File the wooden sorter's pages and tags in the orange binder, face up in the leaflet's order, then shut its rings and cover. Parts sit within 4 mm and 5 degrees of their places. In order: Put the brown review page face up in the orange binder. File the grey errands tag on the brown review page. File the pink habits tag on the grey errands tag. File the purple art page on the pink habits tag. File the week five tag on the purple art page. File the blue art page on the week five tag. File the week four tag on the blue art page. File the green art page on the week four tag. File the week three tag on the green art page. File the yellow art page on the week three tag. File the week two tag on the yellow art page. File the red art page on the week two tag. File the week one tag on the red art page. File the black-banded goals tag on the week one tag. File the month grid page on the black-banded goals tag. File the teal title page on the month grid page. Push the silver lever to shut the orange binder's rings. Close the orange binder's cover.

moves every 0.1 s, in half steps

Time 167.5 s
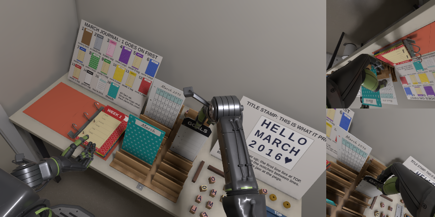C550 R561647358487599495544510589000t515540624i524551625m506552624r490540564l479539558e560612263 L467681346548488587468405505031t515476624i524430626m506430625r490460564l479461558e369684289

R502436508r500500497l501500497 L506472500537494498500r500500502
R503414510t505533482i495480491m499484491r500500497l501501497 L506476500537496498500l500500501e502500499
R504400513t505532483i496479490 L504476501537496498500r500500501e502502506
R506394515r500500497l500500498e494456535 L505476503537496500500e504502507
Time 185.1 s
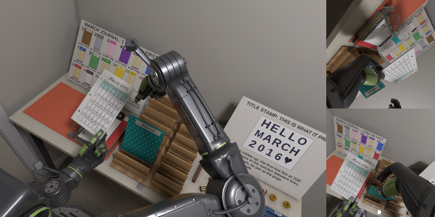C550 R509629361463593496542521588016t515531624i524562625m506562625r490540566l479539560e556605281 L477670349541448575479415452000t515457624i522446626m505447624r490458556l478458551e383685290

R547572459512500484500 L501524496464502504500e508502514
R533562470509500489500 L501524498463502502500e509504524
R514542485505500494500 L501524498465502502500e511502522
R501522496 L501524498465502502500e513502523
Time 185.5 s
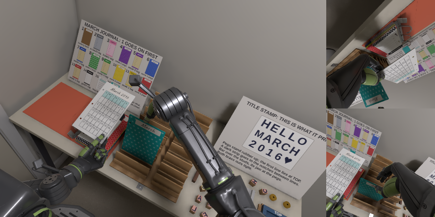C550 R517642355471596502544511589016t515531624i524562625m506562625r490540566l479539560e560610268 L478677349544471585482404477000t515457624i523447626m505447624r490457556l478458551e385686293

R498510499 L499526498463502502500e515502523
R498504499 L501532498464502504500e513502530
L501540498466502504500e511500522
L501540498473500502500e504500507
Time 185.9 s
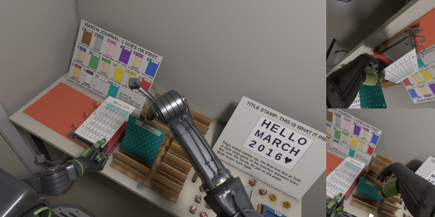C550 R517644355471596502544511589016t515531624i524562625m506562625r490540566l479539560e560611268 L478684349545493589484401501000t515457624i523447626m505447624r490457556l478458551e387686299

L498532499485500500500
L498520499
L498512499
L498506501500500500500t504466481m500515492
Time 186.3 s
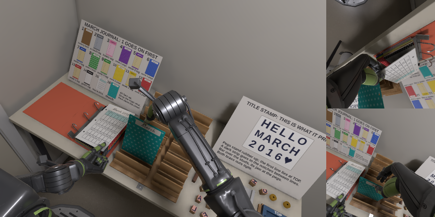C550 R517644355471596502544512589016t515531624i524562625m506562625r490540566l479539560e560611268 L479692349545502589485402510000t515457624i523447626m505447624r490457556l478458551e386686298

hold
hold
L498496499
hold
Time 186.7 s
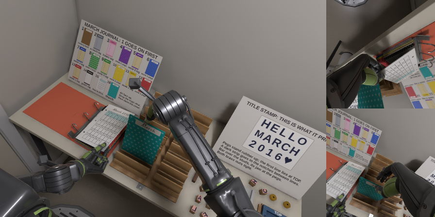C550 R517644355471596502544512589016t515531624i524562625m506562625r490540566l479539560e560611268 L479692349545503589485402510000t514458624i523447625m503447624r490457556l478458551e386686299

hold
R498506499 L495502506503498503500
R497516497 L493508512504496505500
R497522497 L496508514504496505500
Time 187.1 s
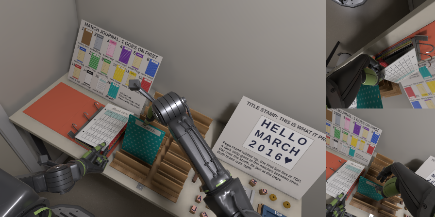C550 R517646355471596502544512589016t515531624i524562625m506562625r490540566l479539560e560612267 L478693350544502590487401509000t514458624i523447625m503447624r490457556l478458551e387686299

R494524495 L497506511503496503500
R494522495 L495506506
R494516495 L496506501
R495508497 L496504499496500495500
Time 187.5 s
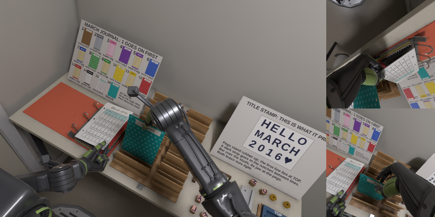C550 R517651354471596502544512589016t515531624i524562625m506562625r490540566l479539560e560614267 L478695352542502591488401507000t514458624i523447625m503447624r490457556l478458551e387686299

L494500502495500489500
L494498502493500483500
R498498499 L496498501492500479500
L498496501494500487500
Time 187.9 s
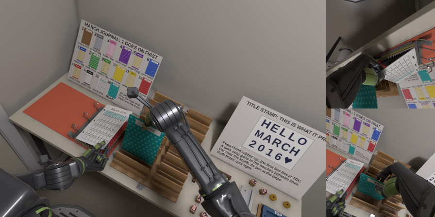C550 R516651354471596502544512589016t515531624i524562625m506562625r490540566l479539560e560614266 L477695352542502591477404513000t514458624i523447625m503447624r490457556l478458551e384686299

hold
hold
hold
R498500499501500498500t500505500i500496500m500496500 L498498499499500496500t503474487i497516493m502513493
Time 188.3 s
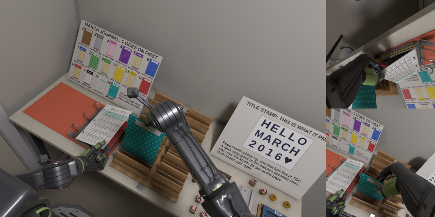C550 R517651354471596502544511589016t515531624i524562625m506562625r490540566l479539560e560614266 L477695352542502591475404514000t514458624i523447625m503447624r490457556l478458551e384686299

R498504499503500497500 L497498497497500490500t501491497i499505498m501504498
Ri500496500m500496500 L494498495494500487500t500501500i500499500m499499500
Rt500504500i500495500m500496500 L493496490494500485500t499503500i500496500m496497500e483500499
Rt500504500m500496500 L483492470495500489500t500504500i500495500m498496500e477498484
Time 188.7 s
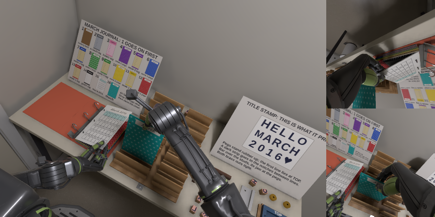C550 R517652354472596503544510589005t515537624i524557625m506556625r490540566l479539560e560614266 L477694351542502591467407518001t514461624i523445625m504444625r490457556l478458551e381686298

Rt500504500i500495500m500495500 L475482451498500494500t500518499i499484500m499484500r500502504l500500503e474496468
Rt500504500i500495500m500495500 L481460464501500498500t501516500i500486500m501482500l500501503e491498476
Ri500495500 L490440488506498498500t501512500m502487500r500502507l501502506e510500491
R498494501t501513495i498495498m500495497r500500499l500501499 L496440501518498499500m503497500r500500504l500501503
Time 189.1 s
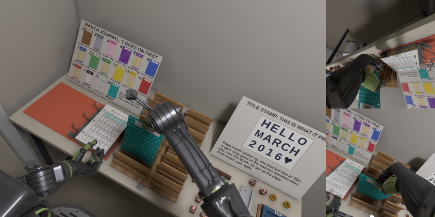C550 R517652354472596503544510589000t515538625i524553626m506553626r490540566l479539560e560614266 L473685345542499591465408515032t515476624i523430625m505427625r490459561l479460556e379686294

R499486502t503527487i497489494m499490493r500500497l500500498 L499452504530498502500m502502500r500500502l500500503
R500462506t505537479i496484491m498485490l501500497 L499466502536496502500r500500502l500500502
R501434510t505534481r500500497l501500497e500470515 L497474503537496500500
R504410513i497482491m498483490r500500497 L494478502537498500500e489502514
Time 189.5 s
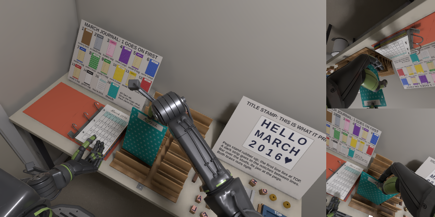C550 R517642355472596503544510589000t515542623i518553625m507552624r490540563l479539556e560611268 L474677345540475588465407490032t515477624i523430625m506430625r490459564l478460558e378686294

R504396515i501481491r500500497l500500497 L494478502538498501500t500499500r500500502l500500501e490496517
R495390520499500502500t504533482r500500497 L497476503535496500500e494494516
R483400526493500506500i496482492r500500497l500500498 L499480504535496500500
R458416533489500512500i496483492r500501497l500501498 L497476505536498502500r500501501l501501501
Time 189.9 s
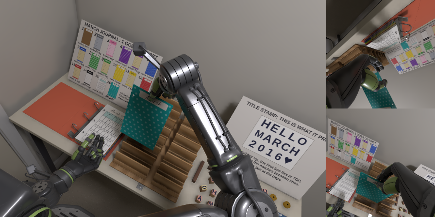C550 R515620360468595501544514589000t517542624i524553625m506552624r491540559l479539554e558601276 L473672346539452579466413464031t515476624i523430625m506430625r490459565l478460559e377686298

R431436541484500517500 L497476503536498502500
R411452547481500520500 L497478503537498500500
R405464546481500522500t503533482i499480490m499485491r499501499l500501499 L497476505537498500500
R405470544481500522500 L497476505535498500500
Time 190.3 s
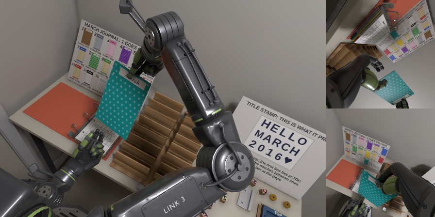C550 R496610370454588488539533586000t516542624i521554625m505551624r490541557l479541552e549595296 L473666346538432563467427441031t515476624i523430625m506430625r490460566l479461560e376686304

R410470541481500522500 L497476503535496500500
R428476531486500517500t502533481i497482491r500501499l500501499 L495476504536496502500
R452484520491500511500 L495476506536498502500
R476490509 L499480504529498500500
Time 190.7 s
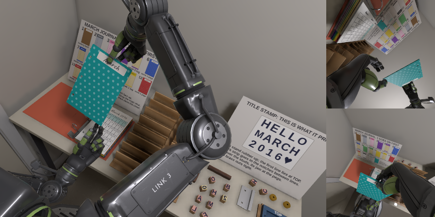C550 R483606376444580479535545582000t516541624i525552625m505552625r490542556l478542551e539592308 L473660347537418544468445423031t515476624i523430625m506430625r490460566l479461560e377685311

Ri495485493r500502499 L501486502521498500500
R501498498501500502500 L499492498
L498496499
hold
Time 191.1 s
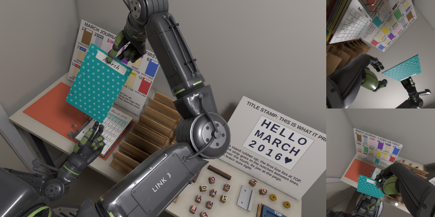C550 R483605376443580479534546582000t515541624i527551625m505553625r490543556l478542551e538592309 L473659347537415538469450419031t515476624i523430625m506430625r490460566l479461560e377685313

hold
L501500516504496501500t500495500i500505500m500504500e508498519
L505500532507494504500
R498498499 L511486530507494504500i500505500m500504500
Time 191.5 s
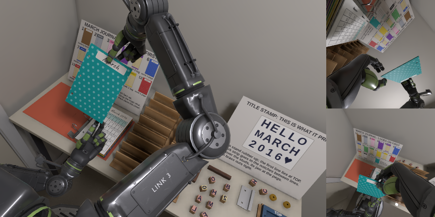C550 R483606377443580479534546582000t515541624i527551625m505553625r490543556l478542551e538592309 L474659352537415536472452417023t515472624i523434625m506433625r490460566l479461560e379685316

L514472519507494504500t500496500i500505500m500504500
L510472507505496503500t500496500i500505500m500504500
L505482503i500505500m500504500
Rt504534481i492485493m499483490 L501490502t500496500i500505500m500504500
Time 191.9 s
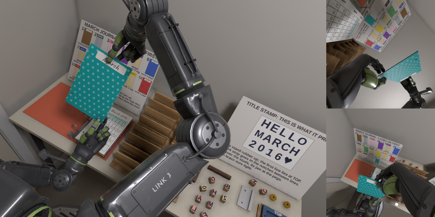C550 R483606376443580479534546582000t515541624i527551625m505553625r490543556l478542551e538592309 L476655353538414535475454415015t515468624i523439625m506437625r490460566l479461560e382685317

Lt500496500i500505500m500504500
L498496501t500496500i500505500m500504500
Ri495483491m498484491 Lt500496500i500506500m500504500
Lt500496500i500506500m500504500
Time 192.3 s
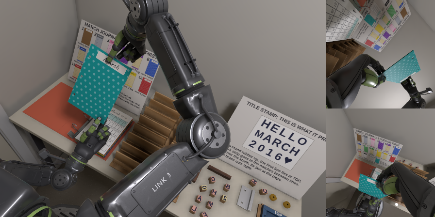C550 R483606377443580479534546582000t515541624i524552625m506553625r490543556l478542551e538592309 L476654354538414535475454415004t515464624i524446626m506442625r490460566l479461560e382685318

Lt500496500m500504500
Lt500495500m500505500
Lt499500500m500505500
Lt500493498i499506498m500502499
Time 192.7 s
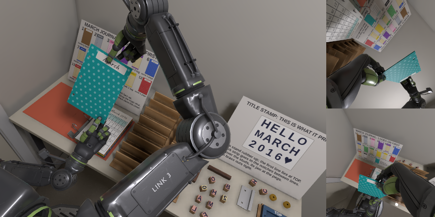C550 R483605376444580479534546582000t515541624i525551625m505553625r490543556l478542551e538592309 L476654354538414535475454415000t515463625i524448626m506448625r490460566l479461560e382685318

Lt502479491i497513495m499507495r500500498l500500498
Lt504466483i495518492m499512492r500500497l500500497
Rt505534481m499483490 Lt505463480i494520490m499514491l501500497
Li493520490r500500497l501499497
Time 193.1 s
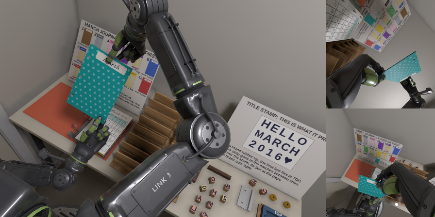C550 R483606376444580479534546582000t515541624i525551625m506553625r490543556l478542551e538592309 L476654354538414535475454415000t515460624i523449626m506448624r491460563l479461557e382685318

Li494521490r500500497
R498498499t504527487i495488494m499487493 Ll500500498
R497500497t501510497i498496499m499495498 L497502497r500500497l500500498
R495502497t500499500i500501500m499501500 L496504495
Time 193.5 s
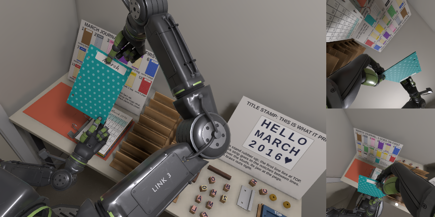C550 R482606376444580479534546582000t515540624i524552625m508553625r490543556l478542551e538592309 L476655354538414535475454415000t515460624i524449626m506448624r491460560l479461554e382685317

R494504495t500497500i501503500m497503500 L494506495m499514492r499500497l500499498
R496504495t500496499i501505499m499505499 L494508495
R502496499t500492500i501511500m500508500r500498504l500498504 L491518490498500501500
R507484502i499508500l500499503 L488526487496500501500r500499499l500499498
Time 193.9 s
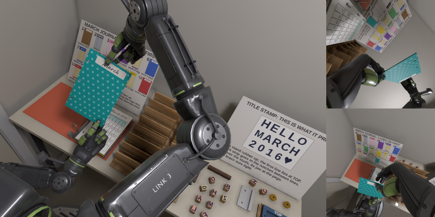C550 R483606376443580479534546582011t515534624i526560625m506560625r490542558l478541553e539593309 L475658352538415536475453415000t515460624i524449626m506448624r490460558l479460552e381685317

R514472504t500496501i499505501r500498507l501498506 L490530488484500501500
R519466507m500501500 L497528488473500502500
R518470505l500500503 L501524489468500503500r500499499
R511480503i499500500r500500502l500500502 L502522493466500504500
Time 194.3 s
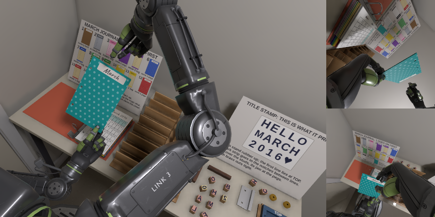C550 R487600378443580479534546582016t515532625i524562625m506562625r490541563l478540557e537590309 L475665351540425552476436427000t515460624i524450626m506448624r490459557l478459551e379686310

R505488503r500500502l500500502 L504520493465502502500e504502470
R501492502r500500502 L502518493467502501500r500498499l500499500
L502520493468500503500
Rr500499501 L503520495466500504500
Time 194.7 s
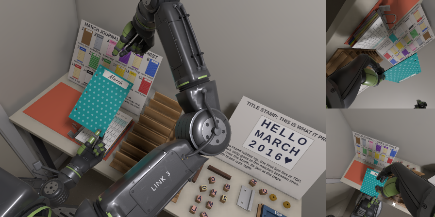C550 R488599378443580479534546582016t515532625i523562625m506562625r490541565l478539559e537589309 L476670350542442570478419445000t515460624i524450626m506448624r490457556l478458551e380686302

R497498497 L503518495465502502500
L503518495467502501500
L503518495468500503500
L501520496466500504500
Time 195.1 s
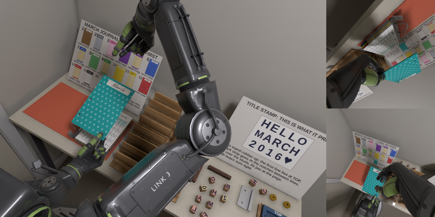C550 R488599378443580479534546582016t515532625i523562625m506562625r490540566l478539559e537589309 L477676350543462582480407468000t515460624i524450626m506448624r490457556l478458551e382686295

L503518495465502502500
L503518495467502501500e516498491
L503518497468500503500m499513492e519500509
L503520497468500503500e519502524
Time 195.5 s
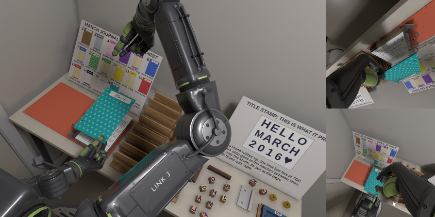C550 R488599378443580479534546582016t515532625i523562625m506562625r490540566l478539559e537589309 L478681349544485588482402493000t515460624i524449626m505448624r490457556l478458551e385686293

L503530497467502501500e513502530
L503538497470502503500e507502531
L499534498482500501500e502500520
L498524499492500500500e496500507
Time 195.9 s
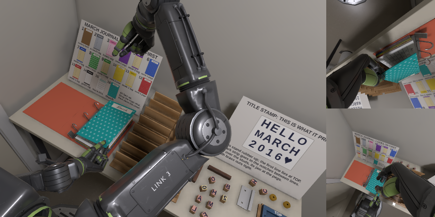C550 R488599378443580479534546582016t515532625i523562625m506562625r490540566l478539559e537589309 L479690349545502589483402511000t514460624i524450626m503449624r490457556l478458551e387686299

L498514499i494521489m502512493
L498506499
L498502499
hold
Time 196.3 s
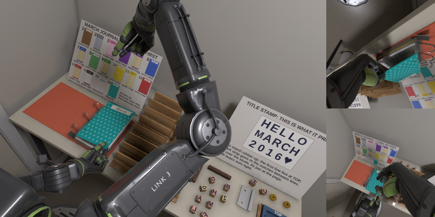C550 R488599378443580479534546582016t515532625i523562625m506562625r490540566l478539559e537589309 L478691349545503589483402512000t514460624i523450626m504448624r490457556l478458551e386686299

hold
L492506502501500498500
L485512506502500493500
L485512506502500493500
